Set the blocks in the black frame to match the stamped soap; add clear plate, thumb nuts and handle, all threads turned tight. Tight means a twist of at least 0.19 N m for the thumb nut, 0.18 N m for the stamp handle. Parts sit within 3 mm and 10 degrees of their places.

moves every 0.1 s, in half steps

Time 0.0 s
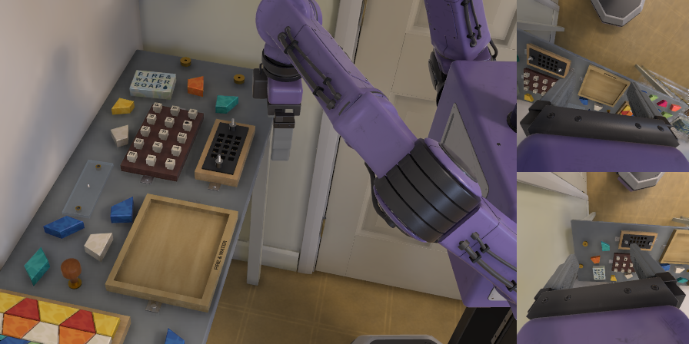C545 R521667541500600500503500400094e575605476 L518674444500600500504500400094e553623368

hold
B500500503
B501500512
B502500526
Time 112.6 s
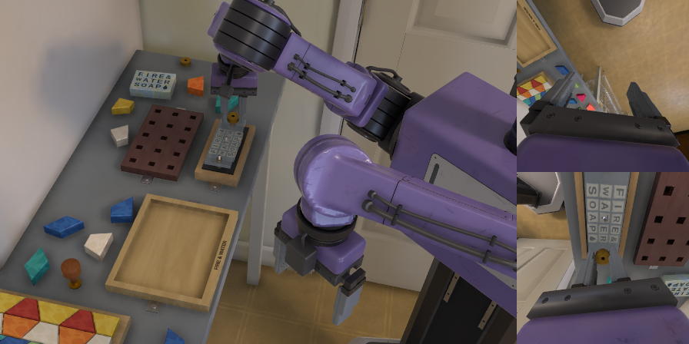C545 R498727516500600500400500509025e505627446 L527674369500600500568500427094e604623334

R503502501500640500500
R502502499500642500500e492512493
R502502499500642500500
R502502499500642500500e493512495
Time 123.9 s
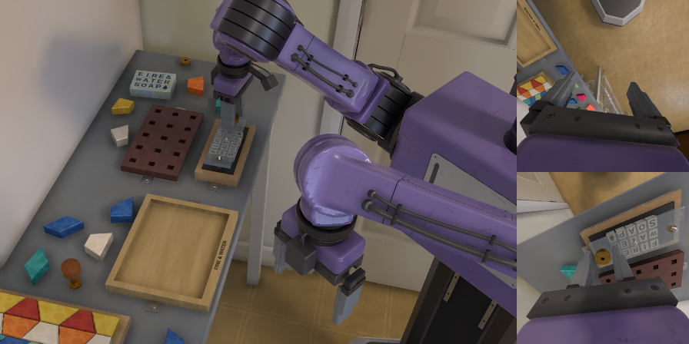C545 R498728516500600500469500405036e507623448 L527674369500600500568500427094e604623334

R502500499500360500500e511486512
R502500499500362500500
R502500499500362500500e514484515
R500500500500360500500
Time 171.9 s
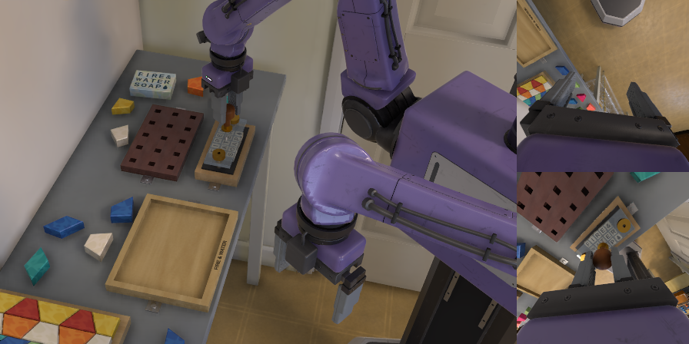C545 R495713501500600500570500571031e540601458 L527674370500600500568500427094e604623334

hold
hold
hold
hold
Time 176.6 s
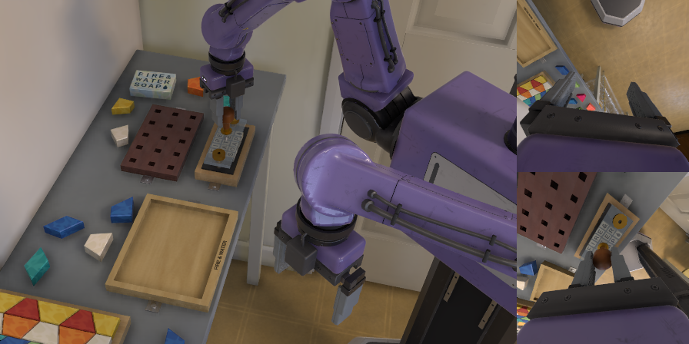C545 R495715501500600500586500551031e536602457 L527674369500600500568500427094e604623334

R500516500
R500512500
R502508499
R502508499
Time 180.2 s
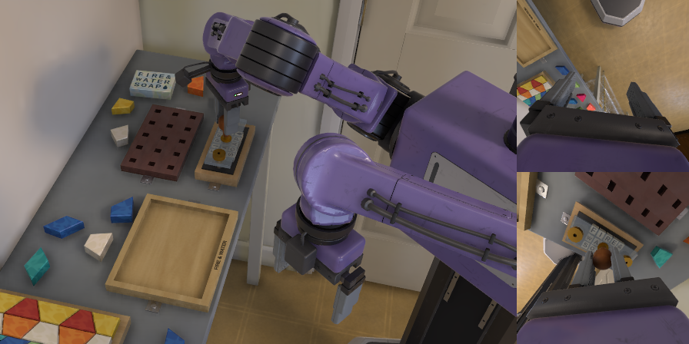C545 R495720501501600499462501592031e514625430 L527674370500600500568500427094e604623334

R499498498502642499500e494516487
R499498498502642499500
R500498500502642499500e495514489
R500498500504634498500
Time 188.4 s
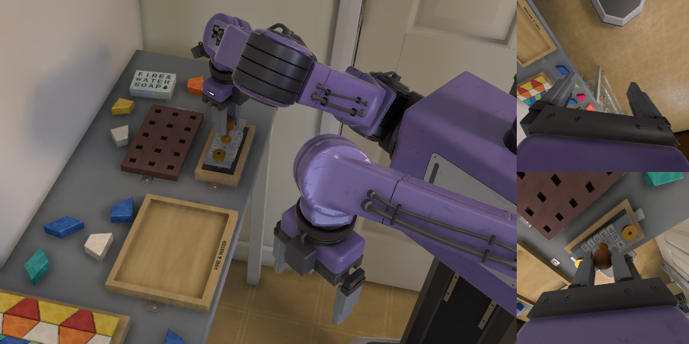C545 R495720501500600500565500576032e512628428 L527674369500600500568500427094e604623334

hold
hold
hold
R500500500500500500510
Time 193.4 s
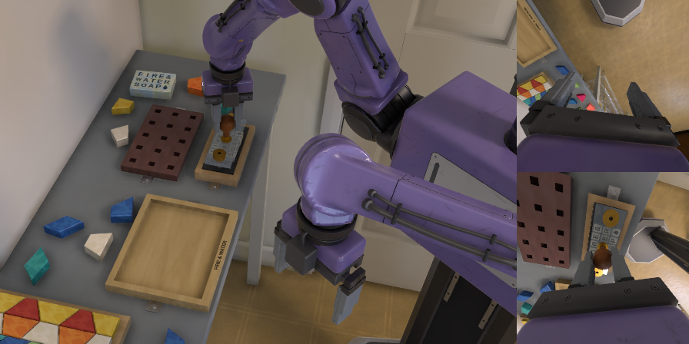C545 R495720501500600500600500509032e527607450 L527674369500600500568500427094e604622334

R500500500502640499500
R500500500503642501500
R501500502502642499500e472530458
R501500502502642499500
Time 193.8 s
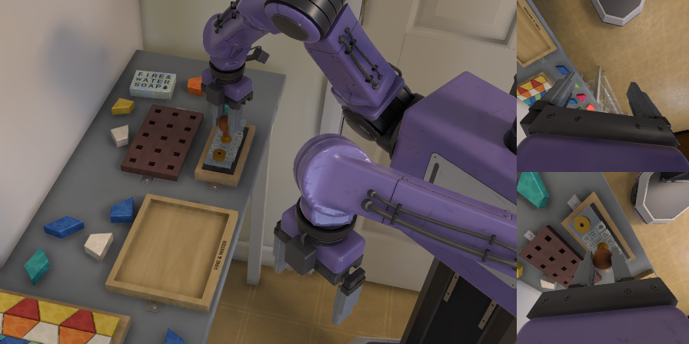C545 R495720501500600499571499430032e522612443 L527674369500600500568500427094e604623334

R500500500502640499500e474532462
R500500500502640499500
R500500500502642499500e480528470
R500500500502642499500
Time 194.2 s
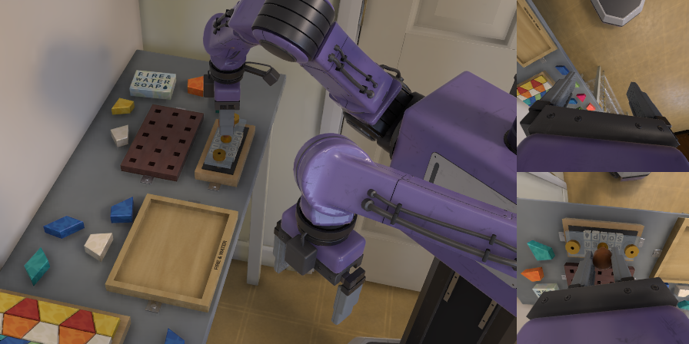C545 R495720501500600499494499400032e518616437 L527674369500600500568500427094e604623334

R500500500502642499500e483526475
R500500500502642499500
R502500499502642499500e486526476
R502500499502642499500
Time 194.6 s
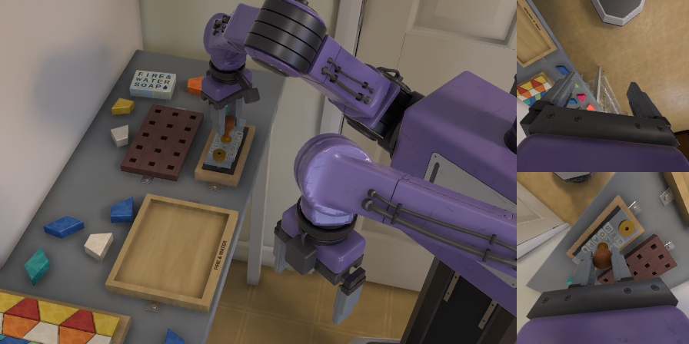C545 R495720501500600500420500439032e516620434 L527674369500600500568500427094e603622334

R502500499502642499500e488524481
R500500500501642497500
R500500500501642497500e490520485
R500500500501642497500
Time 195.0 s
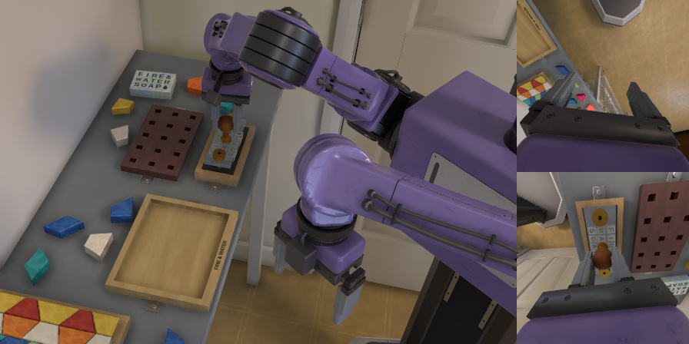C545 R495720501500600500402500521032e514623431 L527674369500600500568500427094e604623334

R502500499500642500500e491518487
R502500499500642500500
R502500499500642500500e493514490
R500500500499642498500
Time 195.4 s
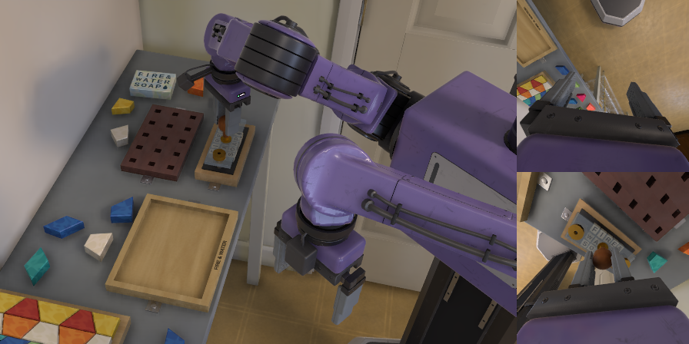C545 R495721501500600500452500588032e513626429 L527674369500600500568500427094e604622334

R500500500499642498500e494512492
R500500500499642498500
R500500500500642500500e495510494
R500500500500634500500
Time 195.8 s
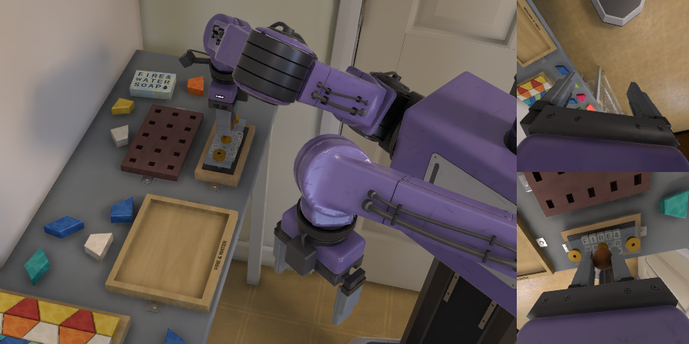C545 R495721501500600500535500594032e512628428 L527674369500600500568500427094e604623334

R500500500500594500500e496508496
R500500500500550500500
hold
hold
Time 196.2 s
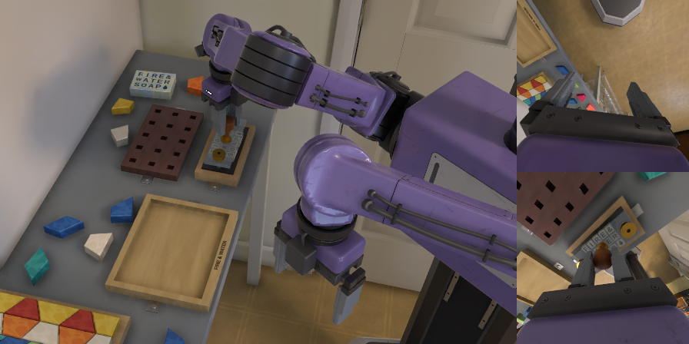C545 R495721501500600500569500573032e512629427 L527674369500600500568500427094e604623334

hold
R500500500500504500513
hold
hold
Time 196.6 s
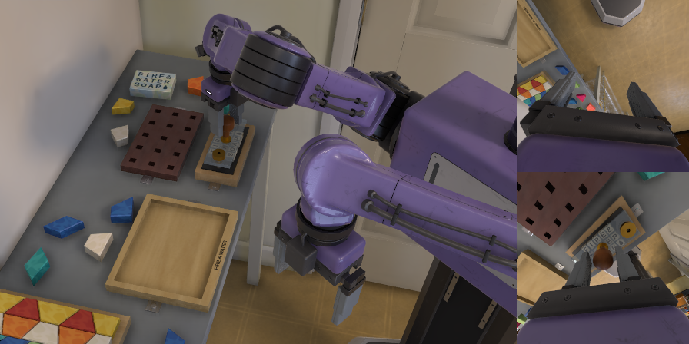C545 R495721501500600500570500572045e512629427 L527674369500600500568500427094e604623334

hold
R502498499
R502494499
R500486500
R500472500
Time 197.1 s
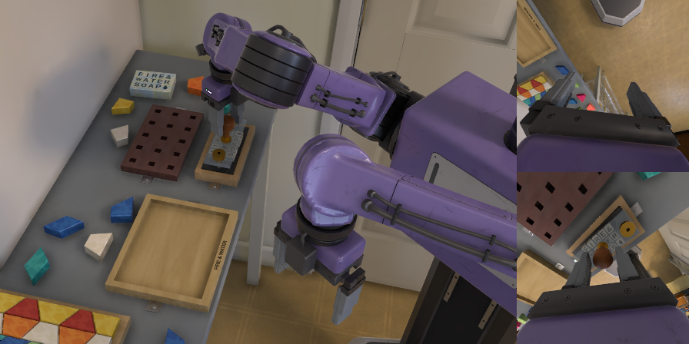C545 R495720501500600500570499571045e512628427 L527674369500600500568500427094e604623334

R500458500
R502442499500496500500
R506428499500488500500e531480486
R516420496500468500500e538476483
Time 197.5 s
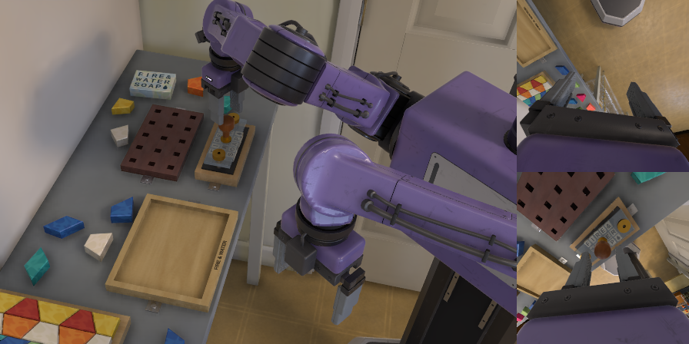C545 R495711501500600500568500573045e517625425 L527674369500600500568500427094e603623334

R528420493500444500500e546474481
R539428489500420500500e554472482
R546442488499410498500e553474485
R538458492499422498500e542478490
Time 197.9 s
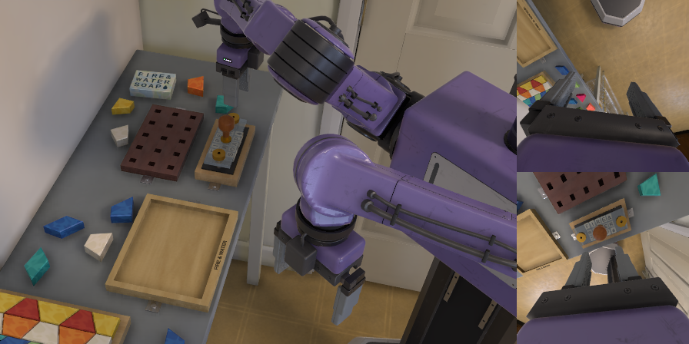C545 R501698500500600501533499594045e525620422 L527674369500600500568500427094e603623334

R529474495499444498500e529484495
R513488498500470500500e515492499
R506496499e506498499
R502500499500496500500
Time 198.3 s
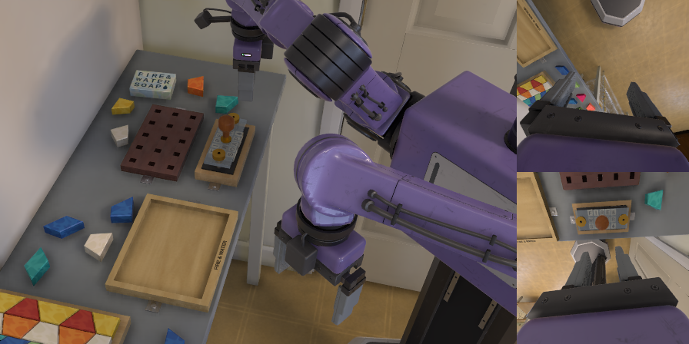C545 R505694499500600500508500600045e529618421 L527674369500600500568500427094e603622334

hold
R500500500
hold
hold
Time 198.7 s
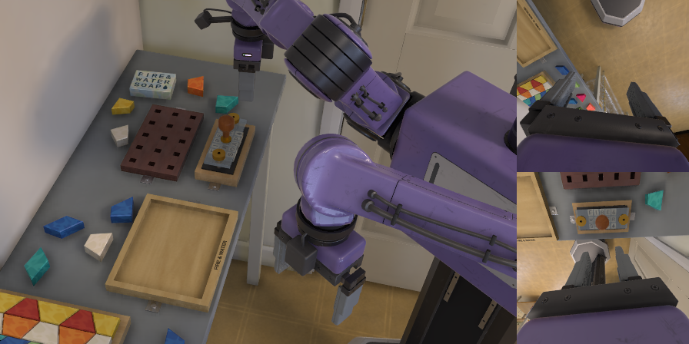C545 R505694499500600500507500600045e529618421 L527674369500600500568500427094e604622334

hold
hold
hold
hold
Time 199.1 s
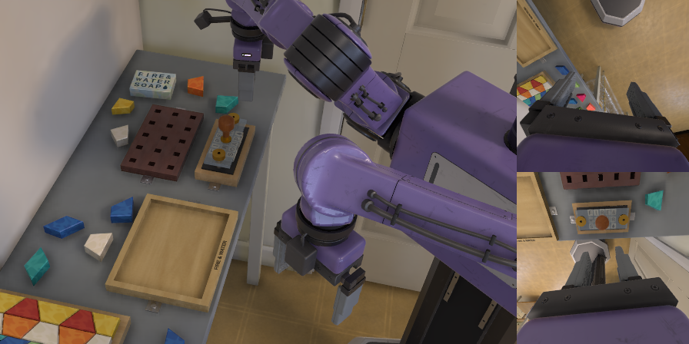C545 R505694499500600500508500600045e529618421 L527674369500600500568500427094e604622334

done
